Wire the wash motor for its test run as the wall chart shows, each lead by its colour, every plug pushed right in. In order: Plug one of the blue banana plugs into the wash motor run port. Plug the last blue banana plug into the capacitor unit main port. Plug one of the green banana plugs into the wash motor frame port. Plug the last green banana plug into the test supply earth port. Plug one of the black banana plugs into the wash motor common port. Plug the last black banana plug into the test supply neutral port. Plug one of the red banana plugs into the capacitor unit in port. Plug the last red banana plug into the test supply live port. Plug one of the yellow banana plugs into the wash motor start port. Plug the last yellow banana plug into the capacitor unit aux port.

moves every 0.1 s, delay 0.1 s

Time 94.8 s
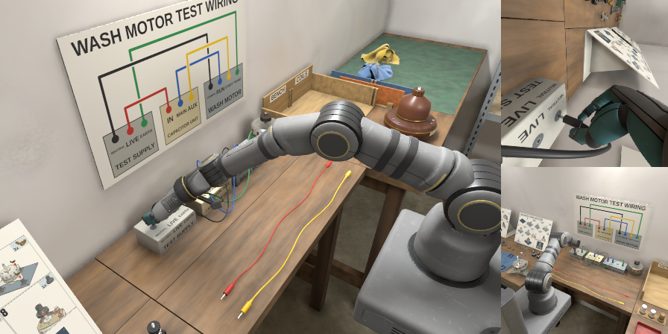C537 R438663418439566544442501418006t513526604i513553605m505537562e539586392

hold
R502500500
hold
hold
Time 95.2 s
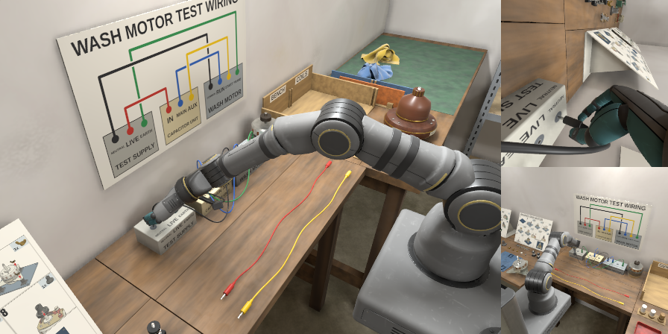C537 R439663418439566544442501418006t513526604i513553605m505537562e540585392

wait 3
Rt500502500i500499500
Rt500505500i500496500
hold
Rt499504500i500496500
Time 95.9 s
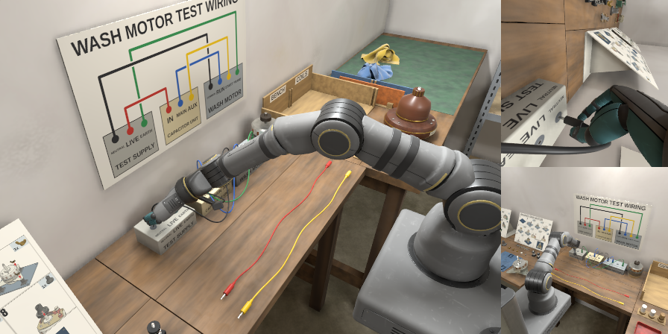C537 R439663418439566544442501418002t513529605i513551606m505537562e540585392

Rt500505499i501495499
Rt502515494i503485494m500500498
Rt503525488i505476487m500500497
Rt503529486i505472485
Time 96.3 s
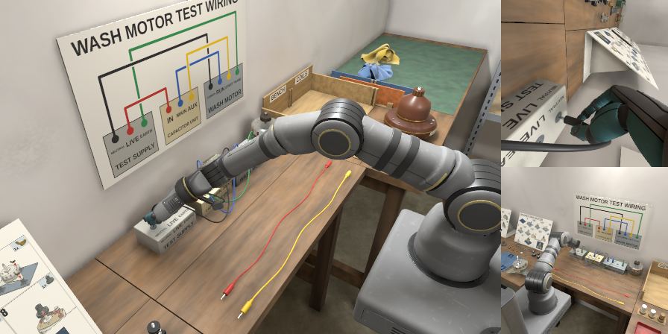C537 R439663418439566544442501418000t513531604i514548605m505537560e540585392

Rm500500497
hold
Rt502521491i504478490m500500497
Rt501514495i502485495
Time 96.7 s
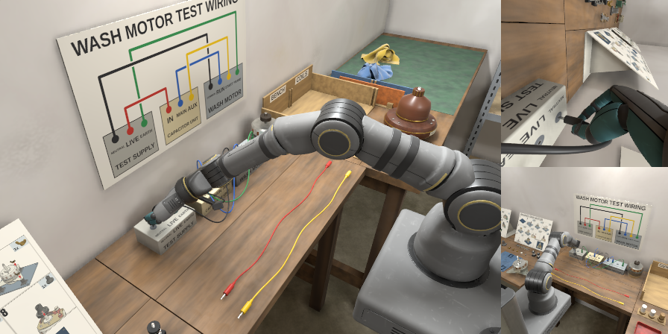C537 R439663418439566544442501418000t513532604i514549605m505537557e540585392

Rt501512495i502487495m500500497
R500502501i502486495
R499505501t501513495m500500498
R498508501
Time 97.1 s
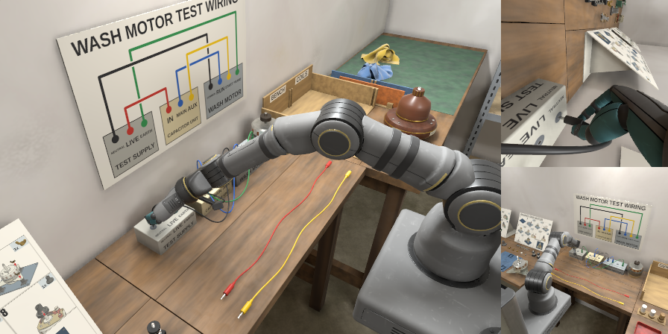C537 R439663418439566544442501418000t513531604i513549606m505537555e540586392

R499511501t502515495i503484494m500501498
R499513501t503518493i504481492
R499514502t503521492i504478490
R500512502500500499500t504523490i505476488
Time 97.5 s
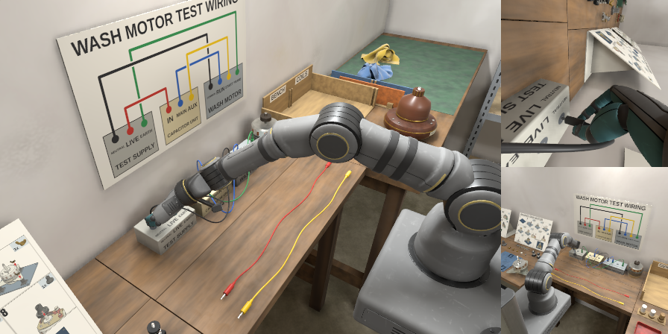C537 R438665418438566544442500418000t510532604i513549606m505538553e539588393

R501510501t505525488i505473486
Rt506528486i506471484
hold
hold
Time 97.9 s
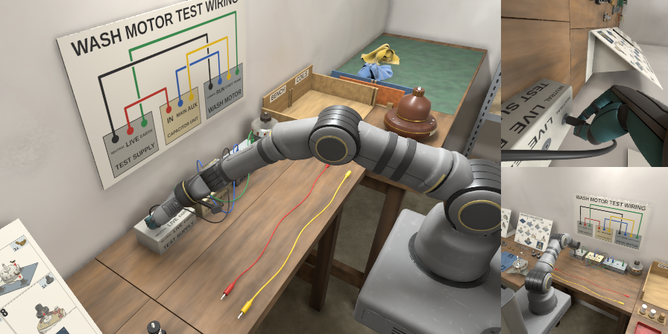C537 R438666418438566544442500418000t509532604i513549605m505538553e539589393

R501503501t506522490i505476489
R501500500t502509497i501490497
Rt500499500i500501500
R500500500t500499500
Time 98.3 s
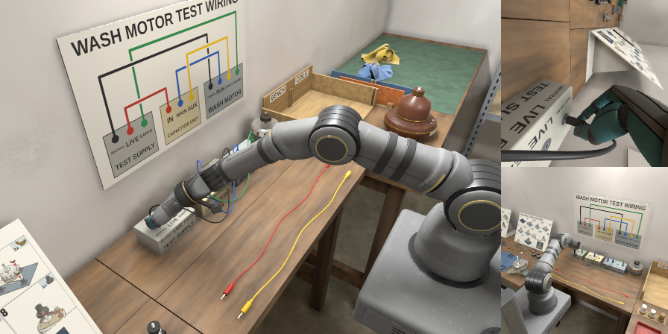C537 R438666418439566544442501418001t509530604i513551606m505538553e539589393

Rt500499500i500501500
Rt501498500i500502500
R501497500t501496500i499504500m500500501
R501495499499500500500t503495500i500504499m500498503
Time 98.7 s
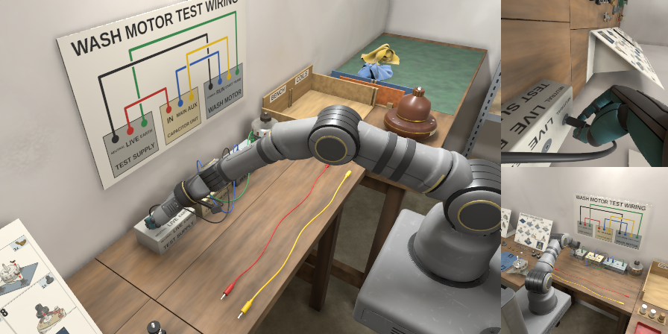C537 R438666418439566544442501418005t509528604i513553606m505538553e539589393

Rt503496500i500502499m500497505
Rm500500504
Rm500500503
R501499501t501500500m500500502
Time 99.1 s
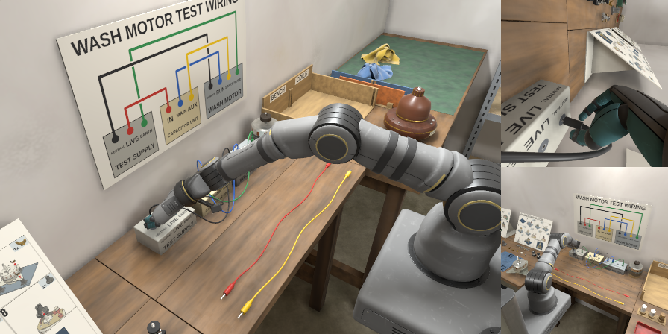C537 R438665417439567543442500418008t512524604i513555605m505536558e539588392

Rm500500502
Rm500500502
Rm500500502
Rm500500502
Rm500500502
hold
R501499501m500501501
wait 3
Rt500504500i500497500
hold
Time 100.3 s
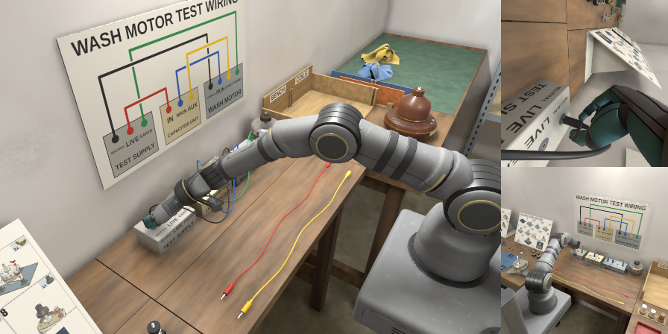C537 R438665418439567543442500418008t512525604i513554605m506537562e539587393

Ri500497500
Rt500503500i500497500
Rt500503500i500497500
Rt500503500i500496500
Rt501505498i501494498
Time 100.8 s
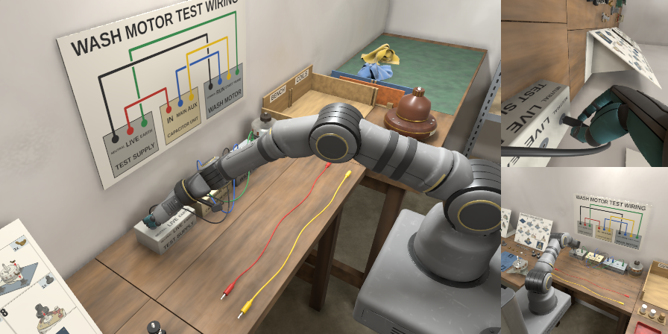C537 R438665418439567543442500418002t512529604i513551605m506537562e539587393

Rt502518493i503482493m500500498
Rt504529485i506473485m500500497
Rt504530483i506471483
Rt504531484i506471483m500500497
